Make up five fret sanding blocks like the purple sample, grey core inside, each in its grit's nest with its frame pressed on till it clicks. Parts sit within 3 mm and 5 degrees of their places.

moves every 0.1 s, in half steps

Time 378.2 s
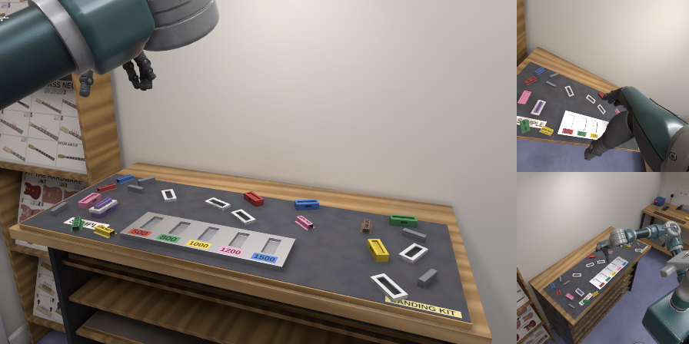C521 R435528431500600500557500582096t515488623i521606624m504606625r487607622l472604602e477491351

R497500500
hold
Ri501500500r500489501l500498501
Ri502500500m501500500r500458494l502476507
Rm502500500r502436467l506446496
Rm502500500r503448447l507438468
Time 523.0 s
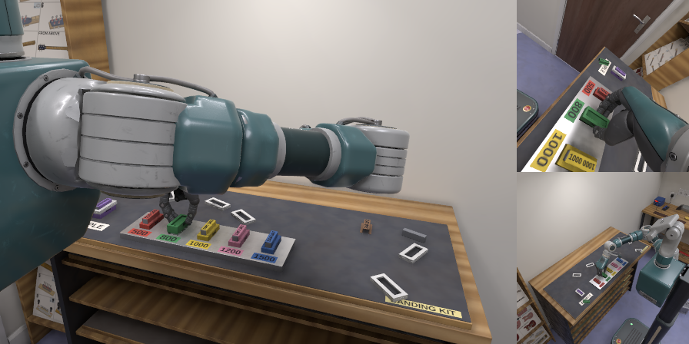C521 R460602440497600496405498531022t515526624i523564625m506563625r490542557l478541552e543544381

R500508503
R501504507
R498504504504500499500
R497506497509500498500
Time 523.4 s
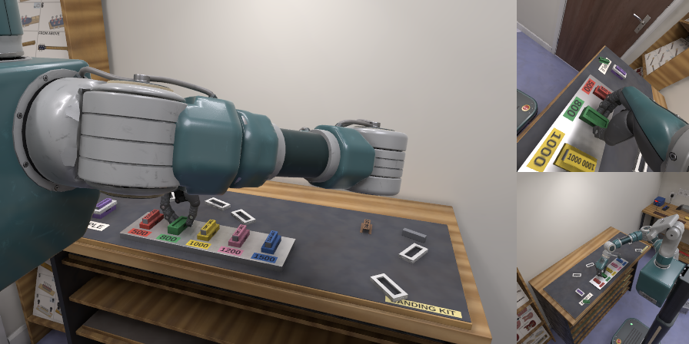C521 R460603440497600498405498531022t515526625i523564625m506563625r490542557l478541552e543545381

R497506497
hold
R497502500
hold
Rt500506499i500498500m500497499
Rt500502500i500499500m500499500
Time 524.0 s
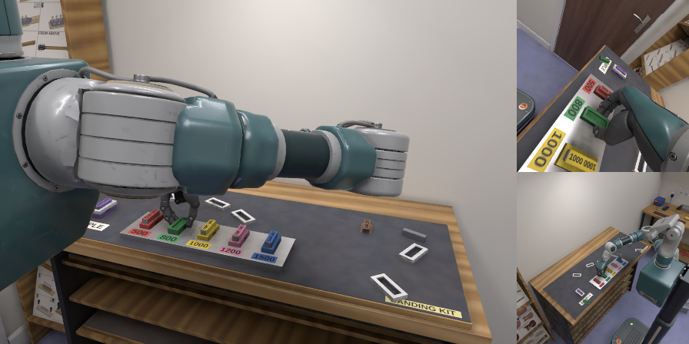C521 R460603440497600500405498531022t515526625i523564625m506563625r490542557l478541552e543545381

R497502497t500499500i500501500m500501500
R497500497t500498500i500501500m500501500
Rt500498500i500502500m500502500
Rt500497500i500503500m500502500
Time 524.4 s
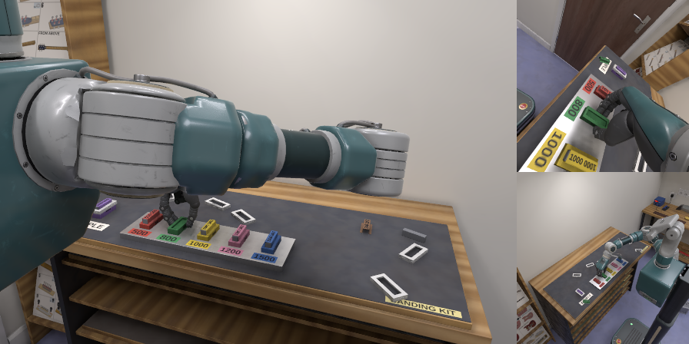C521 R460603440497600500405497531025t515525624i524566625m506565626r490542557l478541552e543545381

R497492497502500499500t500493500i500506500m500507500r500499501l500500501
R497466500500500497500t500492500i500506500m500507500r500500503l500500503
R500444500501502494500t500496500i500505500r500500504l501498505e505462506
R514452499499508496500r500499504l501498504e511464494
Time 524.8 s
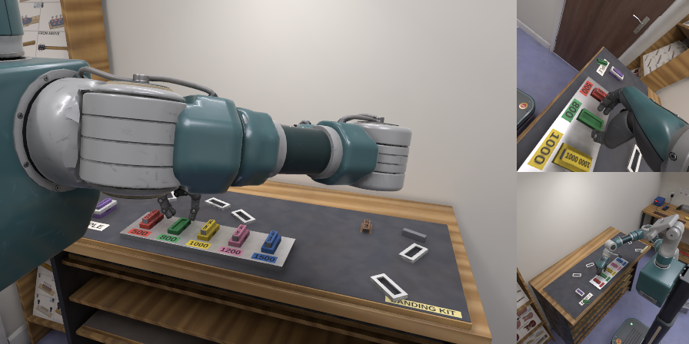C521 R460597440499600500405499531039t515519624i524572625m506572626r490542560l478541555e544541381

R537478495499518498500t500501500r500500503l500499502
R570492495500530500500t500501500r500500502l500500502
R595496493500540500500t500501500r500500502
R610496493500548500500
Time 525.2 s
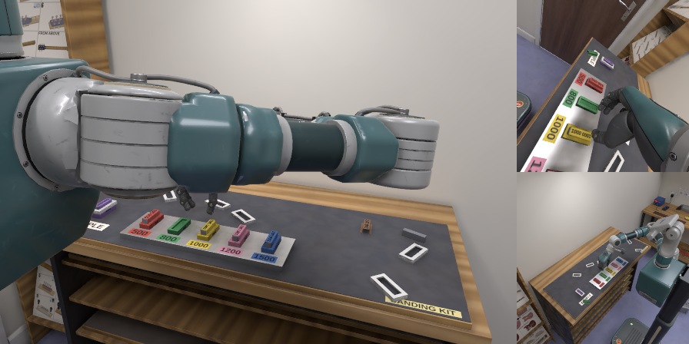C521 R474594440500600500413500549038t515520624i524573625m506573626r490542564l478540558e550538370

R616496494500552500500l500500501
R620496493500554500500r500499501
R620496493500554500500
R622496492500552497500r500499501e513478420
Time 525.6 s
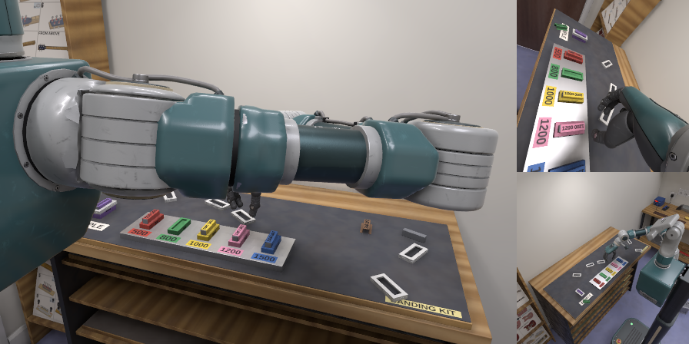C521 R499593438499600500438500578038t515520624i524573625m506573626r490541565l478539559e555535350

R620496493500552497500r500500501e507480430
R621496494500554500500r500500501e504486435
R622500492500554500500e500490446
R623500493502552499500e499490454
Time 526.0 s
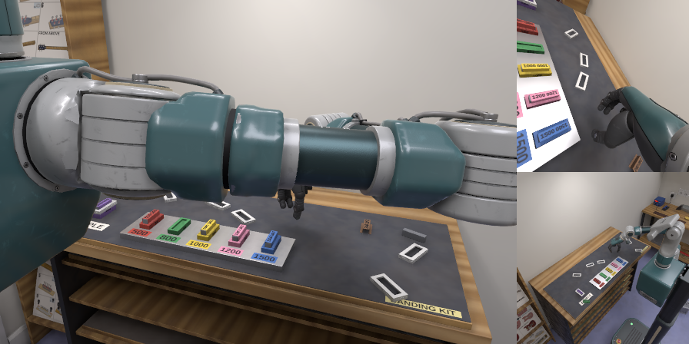C521 R525593437499600500472500596038t515520624i524573625m506573626r490540566l478539559e556532337

R620500493502552499500
R620500493499554498500
R620498493499554498500
R620500493500554500500
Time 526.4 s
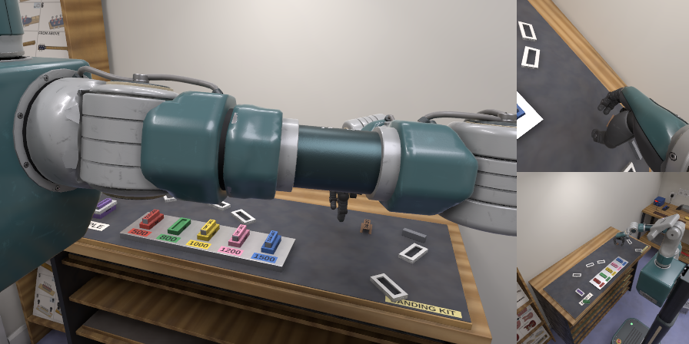C521 R551593436500600500510500600038t515520624i524573625m506573626r490540566l478539559e556531331

R622502492502552499500
R622502492500552497500
R617502493499552498500
R606508494500548500500
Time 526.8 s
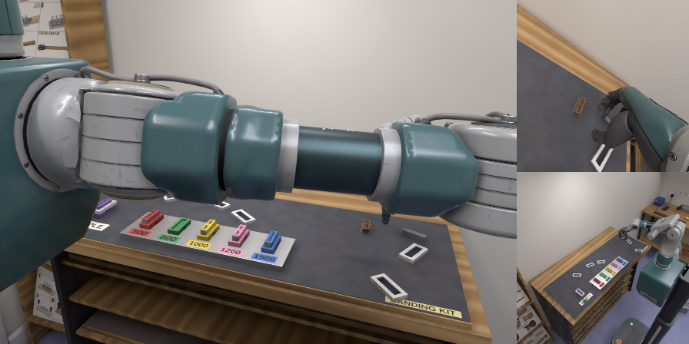C521 R577594434500600500546500589038t515520624i524573625m506573626r490540566l478540559e556531331

R591516495502542499500e503500526
R566526496500530497500e500504523
R540524499500518497500
R514520499499508498500
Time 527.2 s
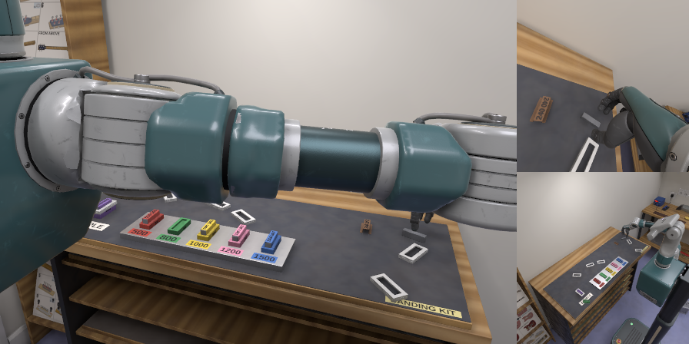C521 R592599433500600500565500576038t515520624i524573625m506573626r490540566l478540559e556532336

hold
R496498498
hold
hold
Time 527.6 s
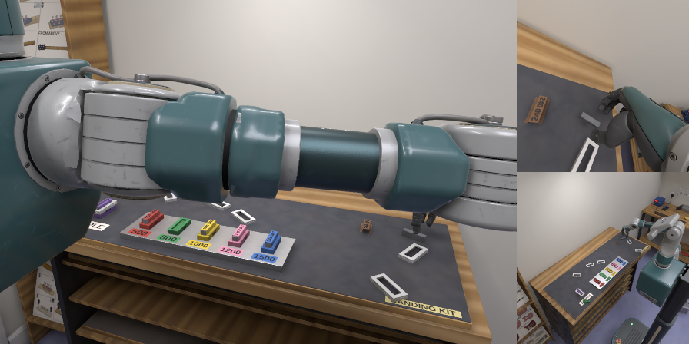C521 R593600433500600500566500575038t515520624i524573625m506573626r490540566l478540559e556532336

hold
R496510501500502500500t500505500i500495500m500494500
R497524503
R497528503t500505500i500495500m500494500
R497524500t500505500i500495500m500494500
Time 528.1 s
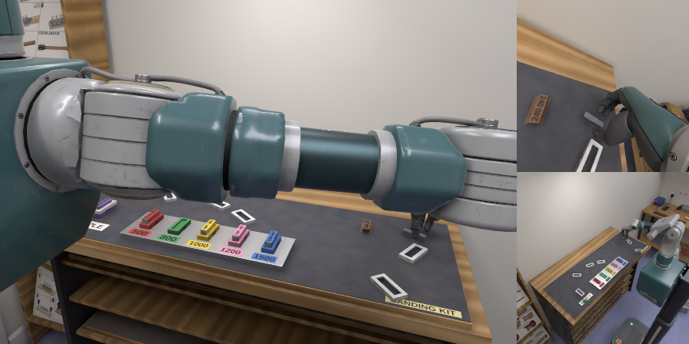C521 R593604434500600500567500574028t515525624i524568625m506567626r490540566l478540559e556534337

R497514497t500504500i500495500m500494500
Rt500504500i500495500m500494500
Rt500505500i500494500m500494500
Ri500494500m500494500
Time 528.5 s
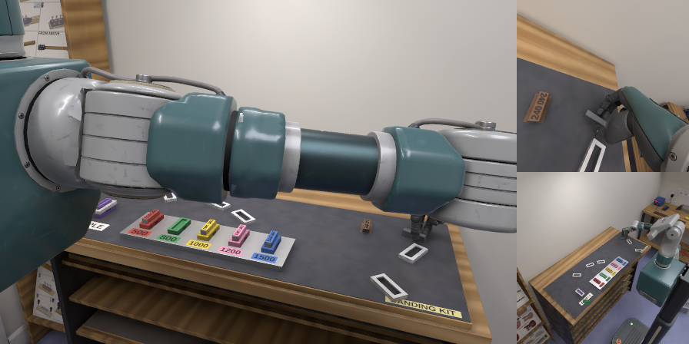C521 R593606434500600500567500574017t515529624i524562626m506560626r490540566l478540559e556534338

Rt500505500i500494500m500494500
Rt500505500i500494500m500494500
Rt500501500i500494500m500499499
Rt500503499i500498499m500497498
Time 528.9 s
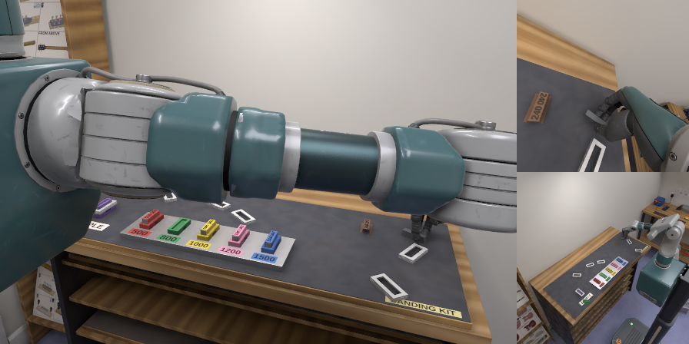C521 R593605434500600500567500574009t515532625i524556626m506556627r490540566l478540559e556534338

Rt500508497i499497498m500496497r500500498l501500499
Rt501510497m500495498r500500497l501500497
R497494500i499497499
R497470500r500500497
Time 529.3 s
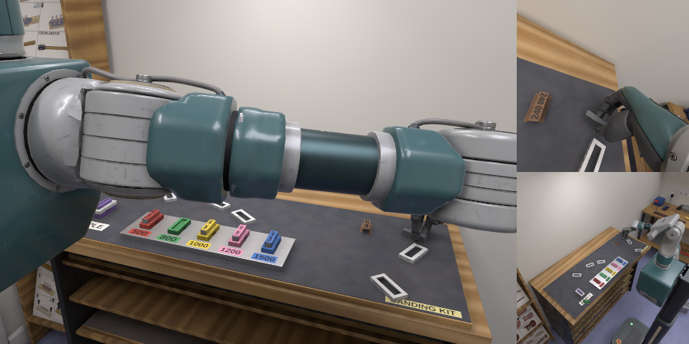C521 R593605434500600500567500574008t515533624i524556625m507555626r490540563l479540557e556534338

R494444499i499496499r500500497l500500498
R479434499502492499500l500500498
R454444501500482500500r500500497l500501498
R426466501500470500500
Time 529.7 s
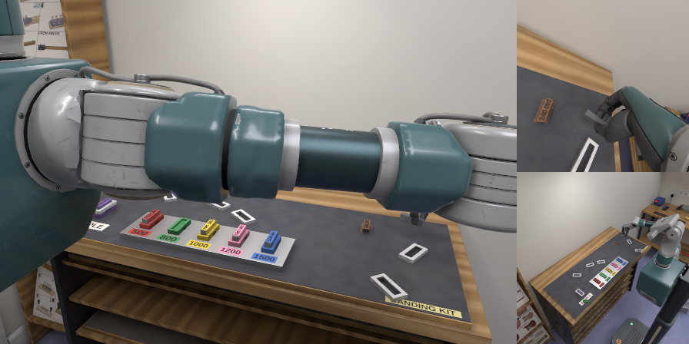C521 R589594434500600500563500578008t515533624i524556626m507555626r490540560l479540555e556531334

R402486502500460500500r500501498l500501498
R384496503500452500500
R376496505500448500500
R373496505500446500500r500501499
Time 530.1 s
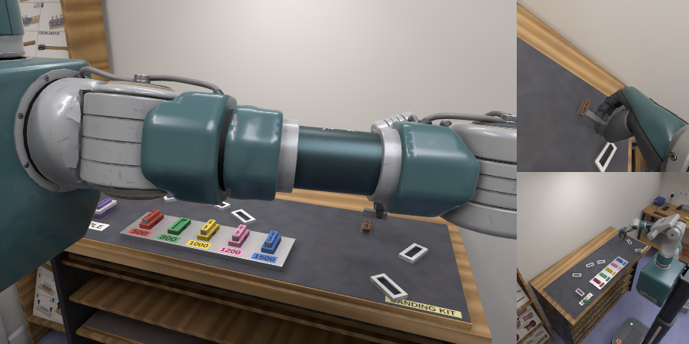C521 R567592435501600500534499594008t515533624i524556626m507555626r490541559l478541553e556531330

R372496503498446501500
R372496503498446501500e503494513
R370498505498446501500
R371496506501446502500
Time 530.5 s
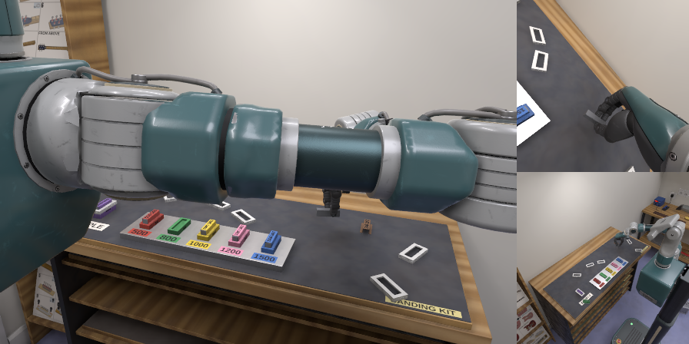C521 R540592436501600500496500600008t515533624i524556626m507555626r490542558l478541553e556530332

R370500505501446502500
R373500505500446500500
R373500505498446501500
R373500505498448501500
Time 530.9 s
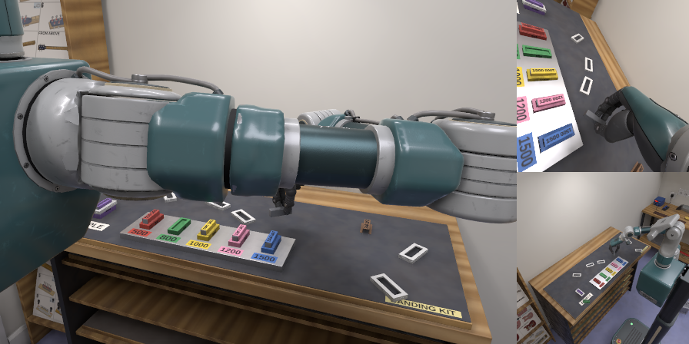C521 R514592437501600500458500591008t515533624i524556626m507555626r490542558l478541553e556532341

R372502503500448500500
R372502503500446500500e489512578
R372502503500446500500e484510585
R373502505500448500500e478514590
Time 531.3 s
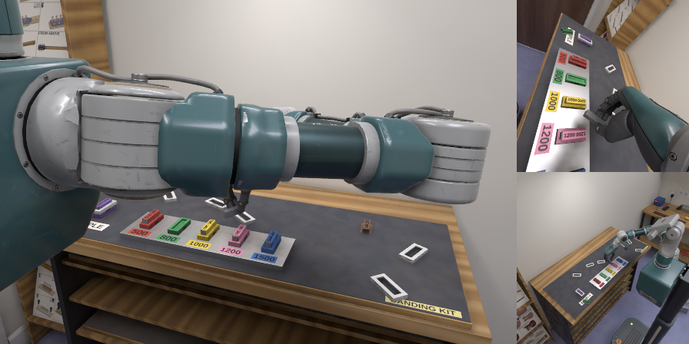C521 R488592438501600500427501568008t515533624i524556626m507555626r490542558l478541553e554535358

R374504504500448500500e469518595
R387508504500452500500e465520587
R402514502500460500500e464520576
R429522501498472501500e470518555
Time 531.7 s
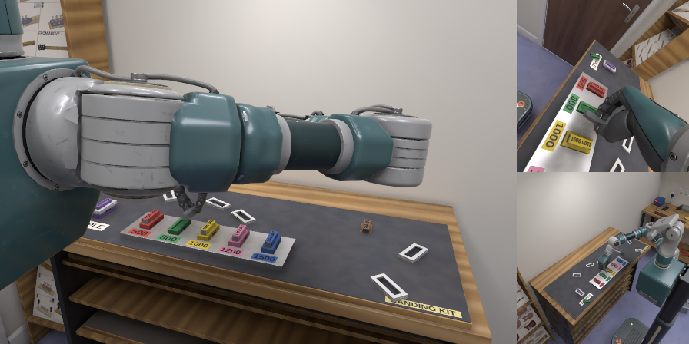C521 R465594439501600500408501540008t515533624i524556626m507555626r490542558l478541553e546539377

R456526500500482503500
R479518499501490502500
hold
hold
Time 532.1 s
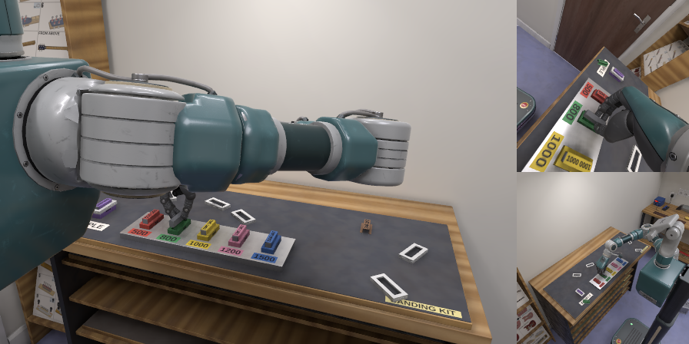C521 R459598440500600500405500531008t515533624i524556626m507555626r490542558l478541553e543541382

hold
R500502503492496506500
R501506504486490511500
R500510503490492510500
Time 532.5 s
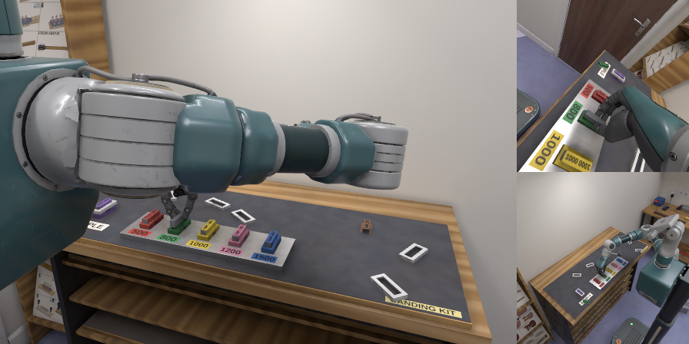C521 R459599440495600494404497527008t515533624i524556626m507555626r490542558l478541553e543543382

R498510501
R500506503
R501502507503500497500
R500504503507500497500
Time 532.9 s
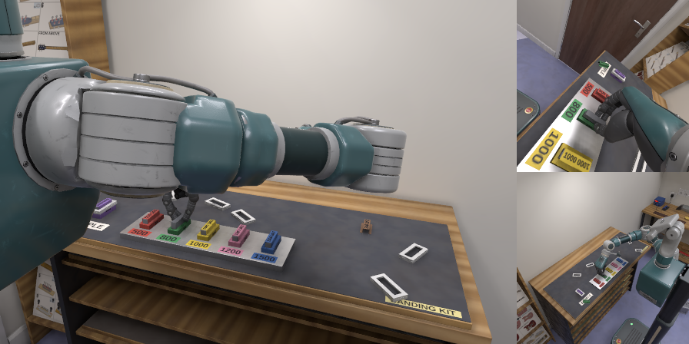C521 R460600441495600495404496527008t516533624i524556626m507555626r490542558l478541553e542544382

R497504497512500496500
R496504495510500497500
hold
hold
hold
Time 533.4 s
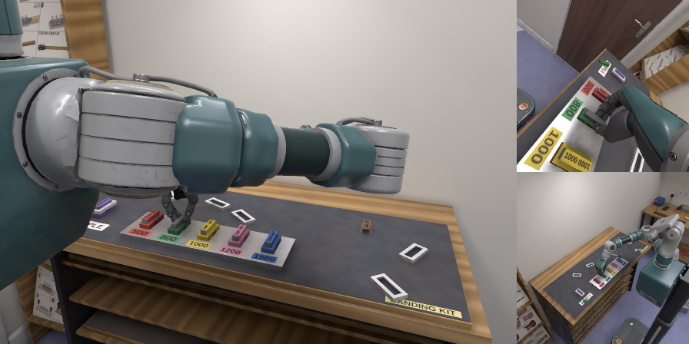C521 R459601441496600501404496527008t516533624i524556626m507555626r490542558l478541553e543544381

R497500497t500504499i500498499m500498499
Rt500501500i500500501m500499500
R497498497t500499500i500501500m500501500
Rt500498500i500502500m500502500
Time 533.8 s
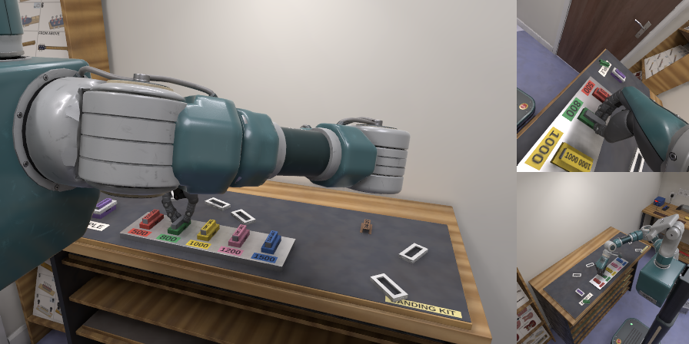C521 R459601441496600501404496527011t516531625i524557626m507556626r490542558l478541553e543544381

R496496498t500498499i500502499m500503499
R497494500t500497500i500503500m500503500
R497478500499500496500t500492500i500510500m500511500r500500502l500500502
R494462499499500493500t500489500i500513500m500514500l500500503
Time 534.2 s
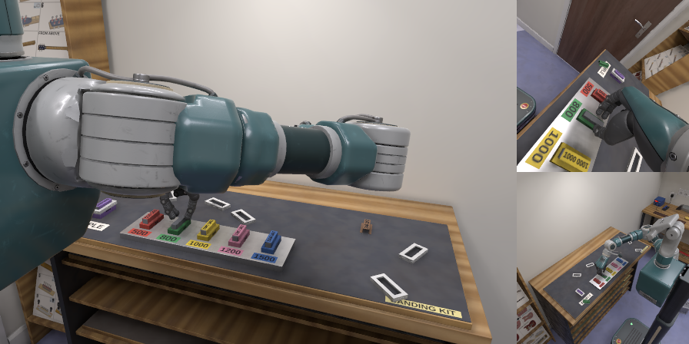C521 R459598441498600500404498527023t516526624i524564626m507563626r490542559l478541554e543543381

R481464502499496493500t500493500r500499506l500499503
R466480502500492497500l500500503e482484532
R444490504500486500500r500499505e471494544
R425494506500480500500t500501500l500500502
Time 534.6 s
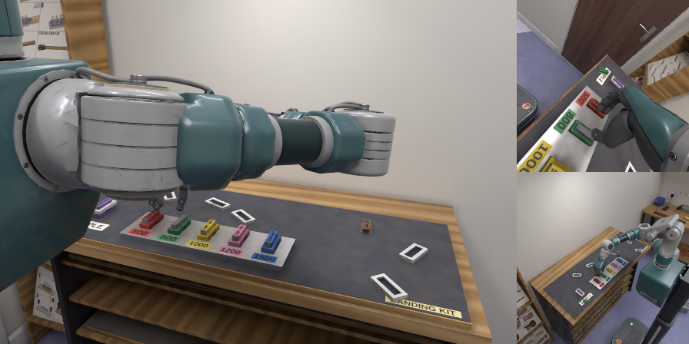C521 R451594442500600500402500519036t515521624i524572626m507572625r490540565l478541557e540540388

R411494508500476500500
R403496507500474500500l501498502
R401496505500474500500l501499502
R403498507500474500500e423502564
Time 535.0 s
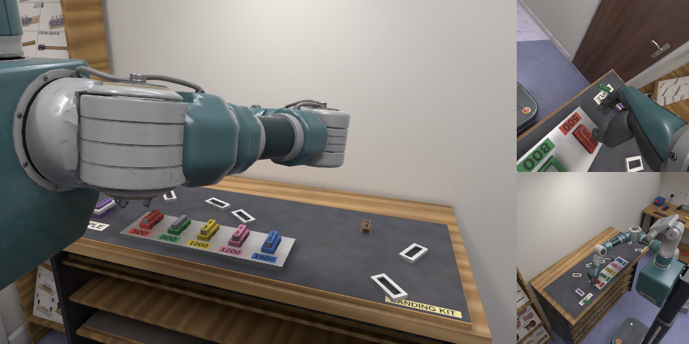C521 R432593443500600500400500501036t516522624i524572626m507572625r490540566l479539559e526542402

R403498507500474500500
R403500507502474499500
R403504507500474500500
R405504507500476500500
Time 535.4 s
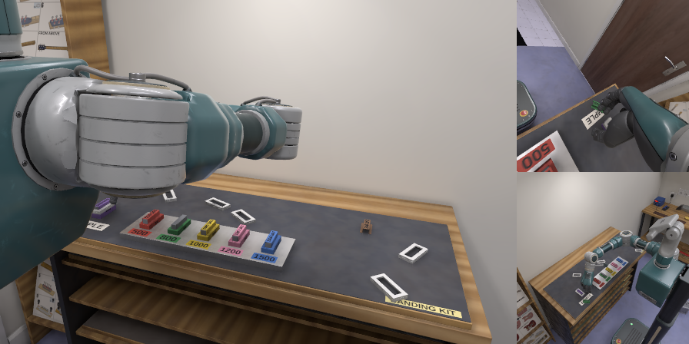C521 R412593445500600499402500482036t516522624i524572626m507572625r490540566l479539560e508543414

R413504506500478500500
R424504505501480502500e422502527
R446510503501486502500
R467512501503492500500
